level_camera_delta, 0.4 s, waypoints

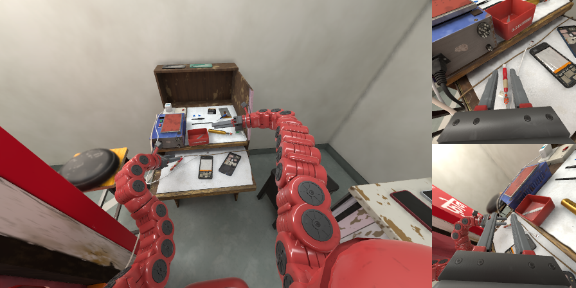R -3 424 597, -96 25 10, 26 75 61, 31. L -219 580 524, 37 60 71, 89 0 -46, 26. Camera 635, 0 68 74, 100 0 0

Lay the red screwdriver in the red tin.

R500500500 L502515502501501500500
